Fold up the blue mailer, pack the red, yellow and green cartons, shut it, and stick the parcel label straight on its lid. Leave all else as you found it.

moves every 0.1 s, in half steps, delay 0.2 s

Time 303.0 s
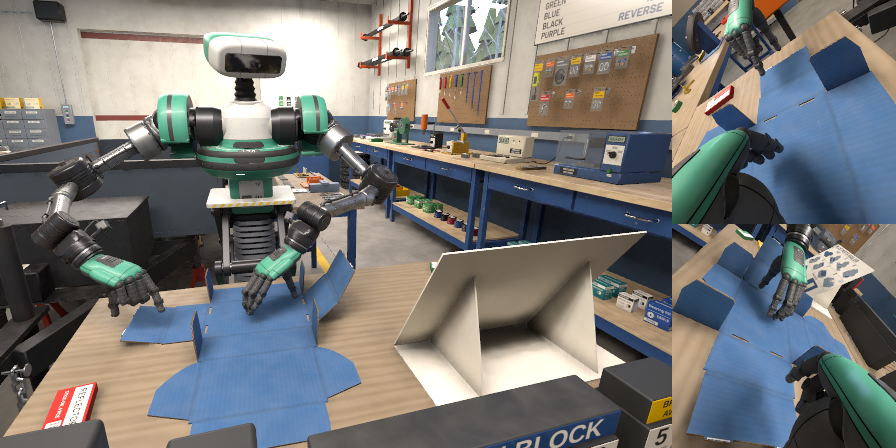C516 R396599425515599499598485491060t515495624i516597625m506544575r490540566l478539560e326541497 L463604446499600501586501551096t515512623i521394624m504393625r488393622l472397603e533548525

R498512500t500512487i501487483 L501524504
R498514498t500511484i500495491 L503526504
R497516496t500504491i501497494
R497516496t500502497i500501500
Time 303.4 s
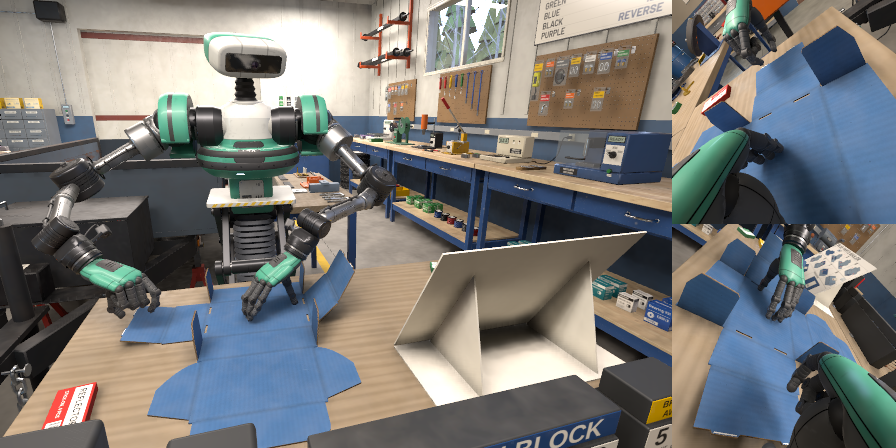C516 R396602426515599499598485491034t516513613i516579610m506544575r490540566l479539560e327542497 L463607446498600498586503550096t515513623i521394624m504395624r488393622l472397603e532550526

R497514496t500503500i501497499m500500499r500500499l500500499 Lm499498501
R497512496t500501498i500499499r501500500l501500500 L503524504m499497502
R497510496t500502500i500498499r500500499
R497510496502500500500t500506499i501494498m500500498r500500498l500500498
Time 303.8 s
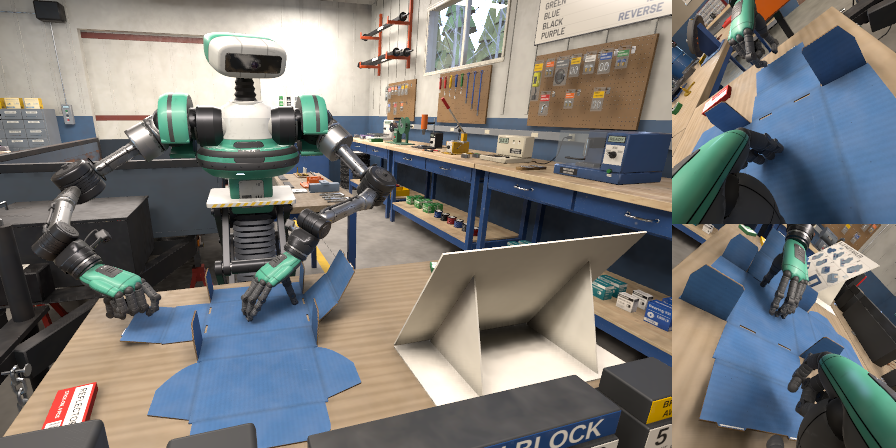C516 R395605426515599499598485491030t516516609i516577609m506544574r490540566l479539559e327543497 L463607446497600498587503550096t515513623i521394624m504395624r488393622l472397603e532550526

R497508496t500501498i500501499m500500501r499500500l500499500 Lt500498501m499496502
R499508496m500500501r500500501l500500501
R499506496l500500501
R499506496 Lm499495501
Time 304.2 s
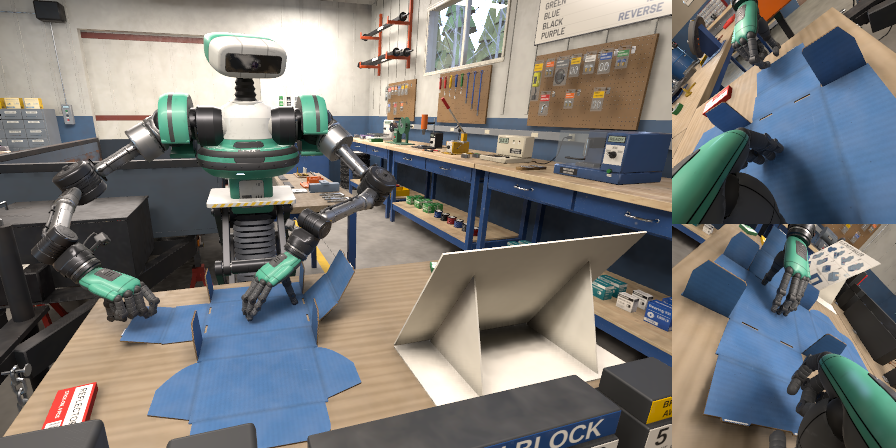C516 R395606426516599500598484491027t516518607i516576607m506544574r490540565l479539559e328544497 L463607446497600498586504550096t515512623i521394624m504395626r488393622l472397603e532550526

hold
R500510498
R502520498
R504526497 Lm499495500
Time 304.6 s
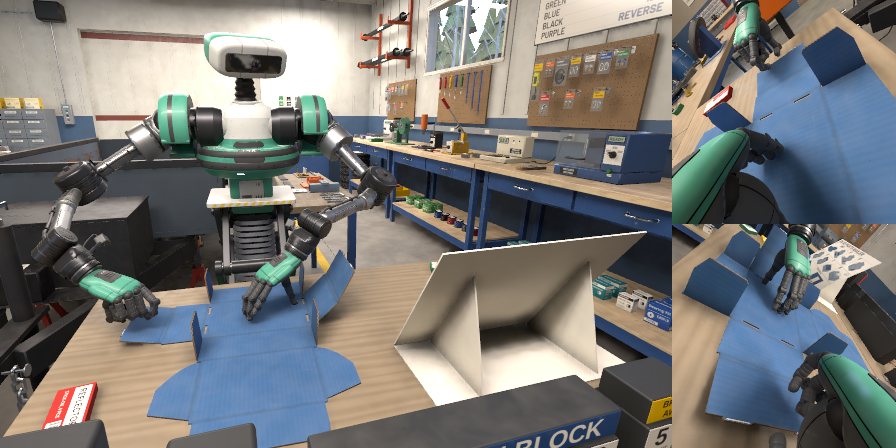C516 R394607426516599500598485491029t516517607i516578607m506544574r490540566l478539560e328544497 L463607446497600498586504550096t515512623i521394624m504394626r488393622l472397603e533550526

R504522497
R504514497 Lt501500500m498495500
R510508500
R516504501
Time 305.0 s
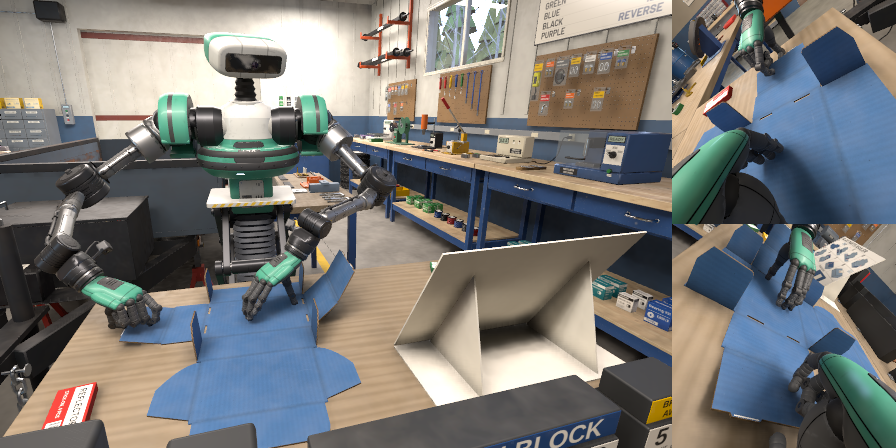C516 R395611426516599500598485491029t516517607i516578607m506544574r490540566l478539560e330546497 L463607446497600498586504550096t515512623i521394624m504394626r488393622l472397603e533550526

R521504502 Lm499495500
R521502502
R521500502t501500500 Lt501500500
R518492500
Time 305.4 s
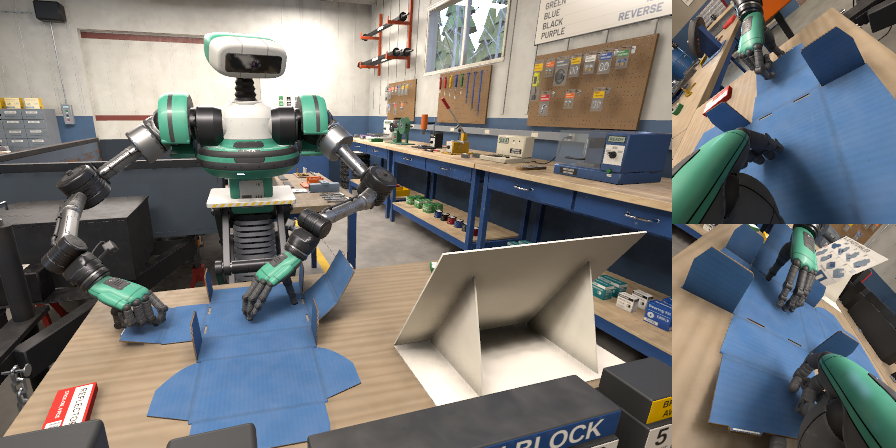C516 R399611427515599500598485491029t515517607i516578607m506544574r490540566l478539560e331546497 L463607446497600498587504550096t515512623i521394624m504394626r488393622l472397603e532550526

R514480499 Lm498495499
R512468500
R514462499e489482494
R520458500 Lt501500500
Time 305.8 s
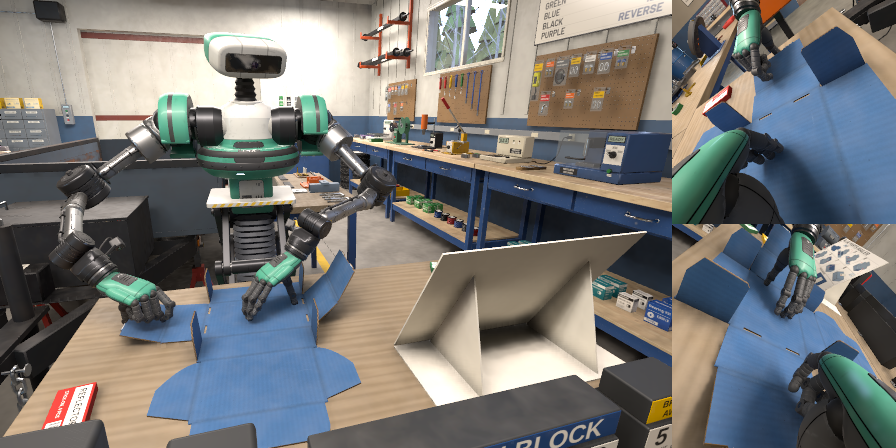C516 R402607428515599500598485491029t516516607i516578607m506544574r490540566l478539560e330546496 L463607446497600498587503550096t515512623i521394624m504394625r488393622l472397603e532550526

R525456503 Lm499495501
R531454504
R536458505
R532468506i500495500 Lt501499500
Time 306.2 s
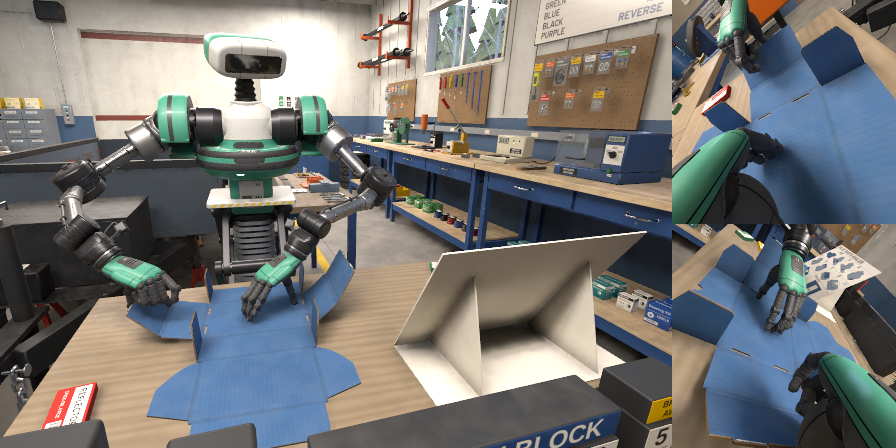C516 R407598429516599500598484491029t516516607i516578607m506544574r490540566l478539560e329542495 L463607446498600498587503550096t515512623i521394624m504394625r488393622l472397603e532551526

R515484503500498500500
R500498500500496500500 Lt501498500
R495502497502494500500i501495501
R493504497502494500500 Lt501497501
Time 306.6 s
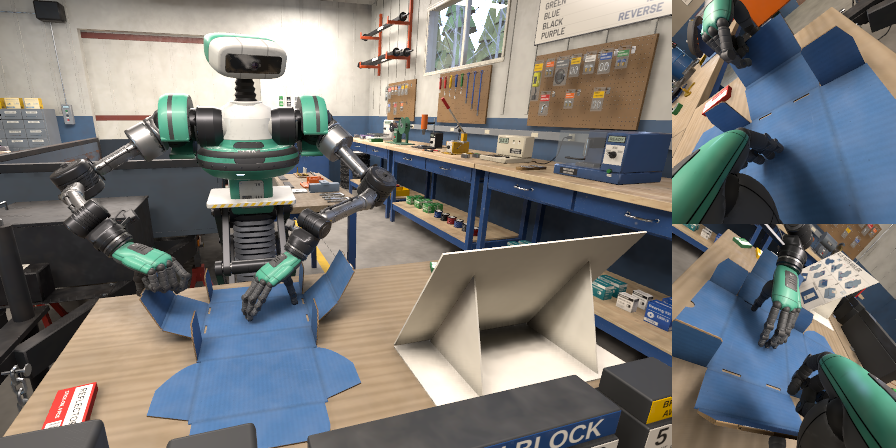C516 R411593430515599500598485492027t516516607i516573607m506544574r490540566l478539560e329542494 L463607446497600498587503550096t515512622i521394624m504394625r488393622l472397603e533551526

R493502497500496500500i501495500 Lt501497501
R494502499500496500500i500495500 Lt501496501
R496502499500496500500i500495500 Lt501495501
R493504497500496500500i500495500
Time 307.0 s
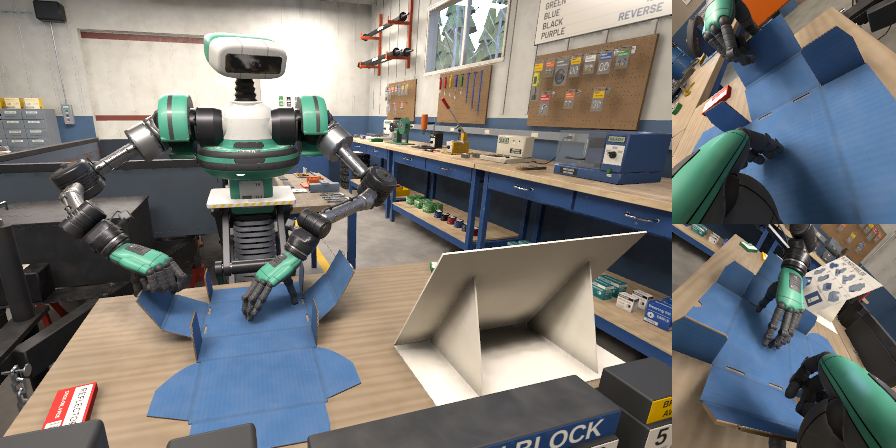C516 R409593430516599500599484495025t516516607i517568608m506544574r490540566l478539560e329542494 L463607446498600498587503550096t515512623i521394624m504393625r488393622l472397603e533551526

R493504497500496500500i501495500 Lt501497500m499496501
R493502497500494500500i501495500
R493502497i501495500
R493502497502496500500i501495500 Lt501496501m498497501
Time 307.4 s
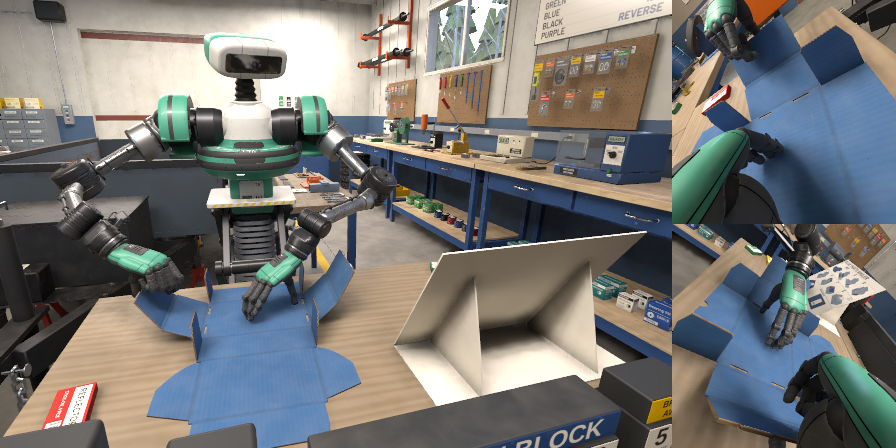C516 R408594430516599501599484499022t516516607i518562608m506544574r490540566l478539560e329542494 L463607446498600498587503550096t515511623i521394624m504392625r488393622l472397603e533550526

R493504497502496502500i500495500
R495502495500494502500i500495500 Lm498498501
R493502495500494500500i500495500
Rt500502500i500499499
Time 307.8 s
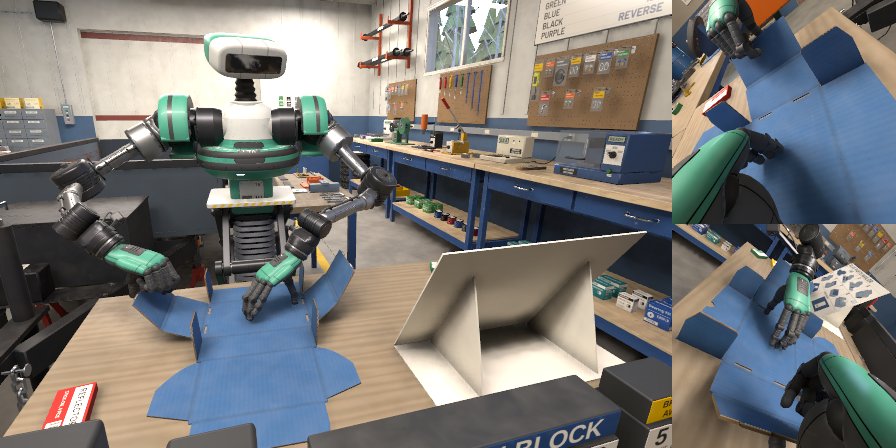C516 R407594430515599502599485503018t516516607i519555608m506544574r490540566l478539560e329542493 L463607446497600498587503550096t515512622i521394624m504393625r488393622l472397603e533551526

R497504496t500506499i501497497m500500498r500500498l500500499
R501500496t500510498i501493495m500500497r500500497l501500497
R508492498500500502500t501512497i502491494m500500497r500500497
R515484501501500504500m500500497r500500497l501501497
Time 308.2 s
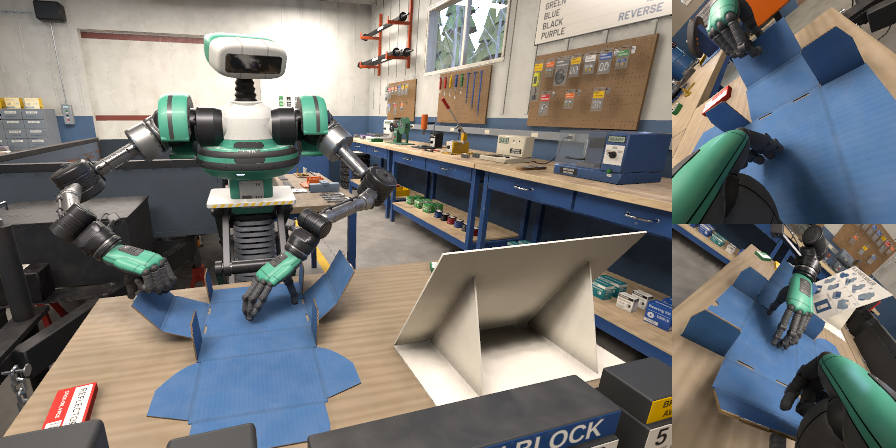C516 R406594430516599502599484504013t516520607i519552606m506544573r490540565l478539559e329542493 L463607446497600498587503550096t515512622i521394624m504393625r488393622l472397603e533551526

R521480502501500504500t501510497i501492497m500500497r500500497l501500498
R529476502501500504500t501510497i501492497m500500497r500500497l500500498
R536472505499500506500t501510497i501491497m500500497r500500497l500500498
R540474504499500506500i502490494m500500497l500500498 Lm499498501
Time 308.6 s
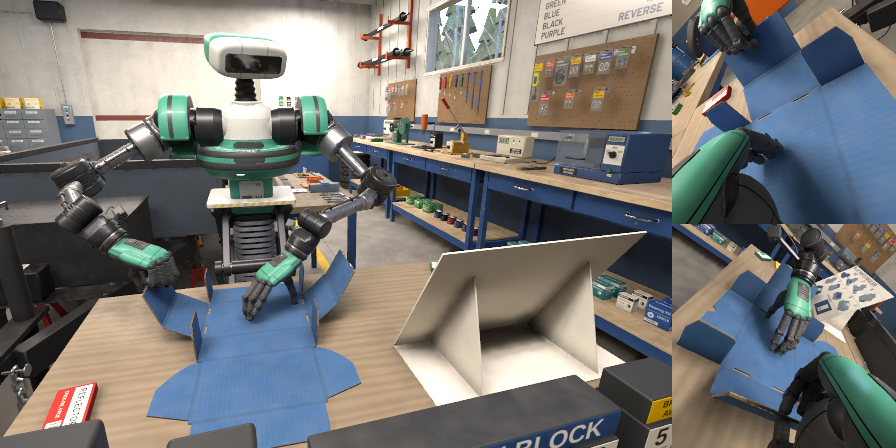C516 R409590431514599502599486504000t517530605i521546604m506544569r490540561l479540555e330541492 L463607446497600498587503550096t515512622i521394624m504393625r488393622l472397603e533551526

R546478505501500506500t501508494i502489492m500500497r500501497l500501498
R550482506501500506500t502508493i503489490m500500497l500501498
R554486505499500506500
R555492507499500506500t502507494i503488490m500501498r499501499l500501499e528500476
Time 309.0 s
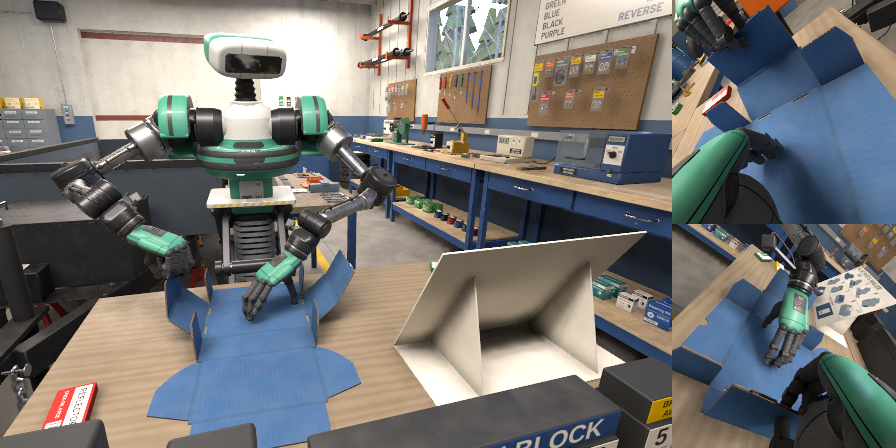C516 R418584433509600502599491505000t516533608i520547607m507544565r491541558l479540553e333541489 L463607446498600498587503550096t515511622i521394624m504393625r488393622l472397603e533551526

R557498507501502506500e530500475
R557506507501502506500 Lm499499500
R555512507501500506500r500502499l500501499
R550518506501500506500
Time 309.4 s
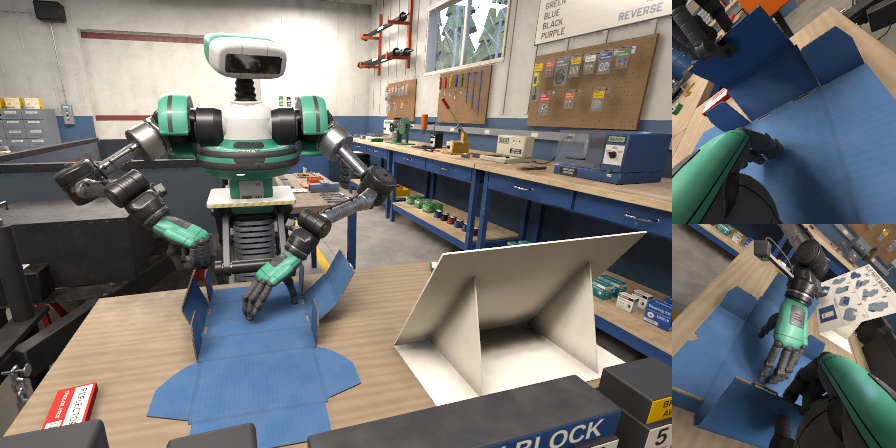C516 R429581436504600501600496505000t517533607i519549608m507545563r490541557l478541552e338541484 L463607446498600498587503550096t515511622i521394624m504393625r488393622l472397603e533551526

R542522504501502504500t502505496i504485488
R529522500500502502500 Lt502496501
R514518497 Lm499500501
Ri504484486 Lm499500502
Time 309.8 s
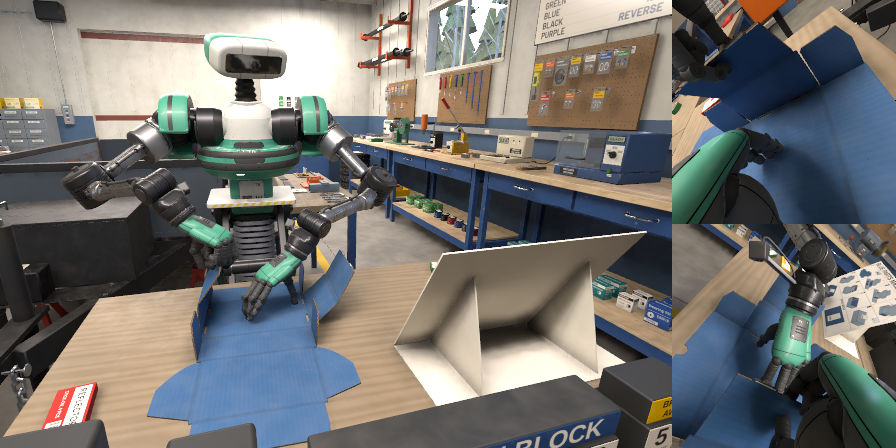C516 R439582438500600500600500506000t516534606i519551609m507545563r490543556l478542551e347542480 L463607446498600498587503550096t515511622i521394624m504393624r488393622l472397603e532551526

hold
Rt501504498 Lm499501502
hold
Rt501502500i502490493
Rt500501500i500499500 Lm500501502
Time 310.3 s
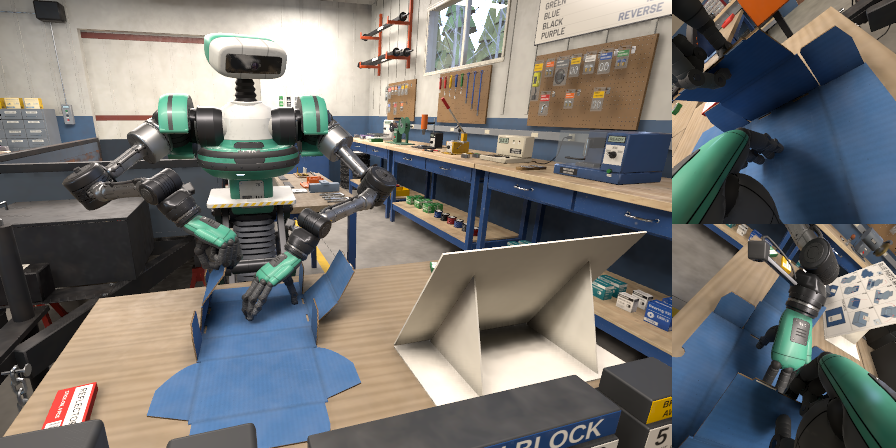C516 R440582439499600500600501506000t516534606i519551609m507545563r490543556l478542551e347542479 L463607446498600498587503550096t515511622i521394624m504393625r488393622l472397603e533551526

Rt500499500i500501500
Rt500498500 Lt502496501
Rt500496500i500500499
R496508493t500496501i500501500 Lm499501501
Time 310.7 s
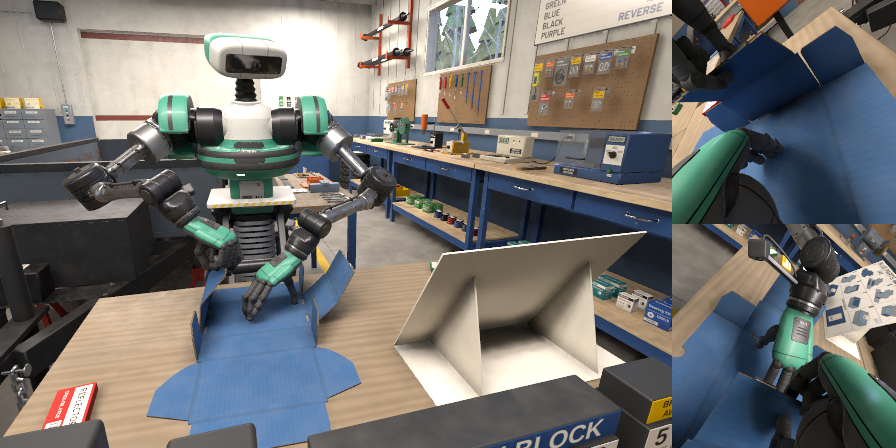C516 R440583439500600501600500505000t516534605i519553610m507545563r490543556l478542551e347543480 L463607446497600498587503550096t515511622i521394624m504393625r488393622l472397603e533551526

Rt500491502i499511499m500499504r500500503l500499501
Rt500493501i498515498m500498507r500498505l501498505
Rt501497500i499510498m500498508r500497509l500498504
Rt501502499m500498505r500499507l501498506 Lm499502501
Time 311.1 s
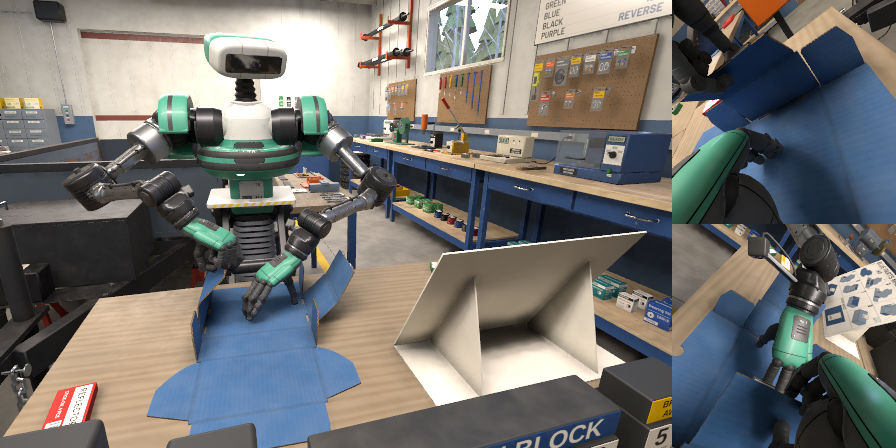C516 R439584438500600501600500505013t516525607i518562609m507544566r490543558l478541552e347543480 L463607446498600498587503550096t516512622i521394624m504393625r488393622l472397603e533551526

R499496494501506496500t500499500i499504500m500499505
R503474493501516484500t500499500m500500504r500500502l501499504
R507452492501520477500m500501504r500499501 Lm499502502
R511440496502518481500m499502503
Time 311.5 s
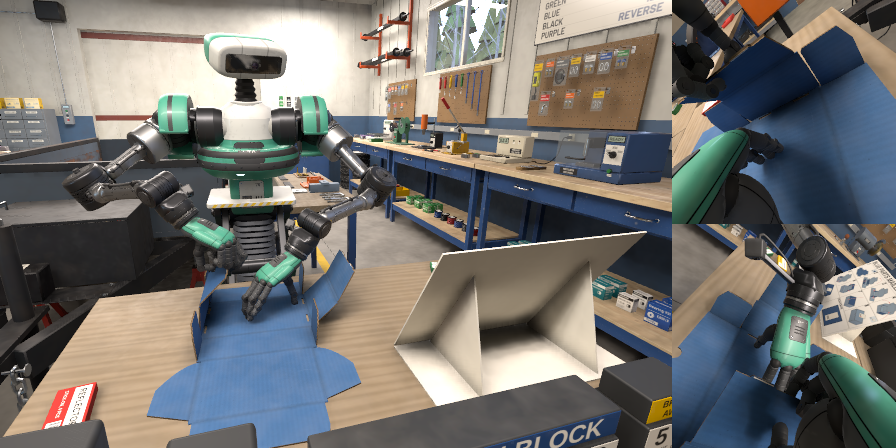C516 R440581438505600500600495500016t517524606i517569608m507542573r490541566l479539558e345543481 L463607446498600498587503550096t516512622i521394624m504393625r488393622l472397603e533551526

R516438497500512488500m500501501
R516448497m500501499
R510476510t500497500i500502500
R504518538502498500500m500500499
